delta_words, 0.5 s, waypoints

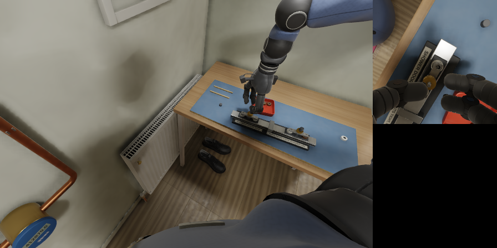R 280 496 494, 0 100 0, 4 0 100, 18, tips 0 -21 158, 15 21 160, -15 19 160. Base. Camera 606, 0 78 62, 100 -1 0

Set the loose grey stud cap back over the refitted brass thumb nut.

R left 90 down 56 away 105 ccw 22 open 1t500499501i500499501m500501501 B500500500
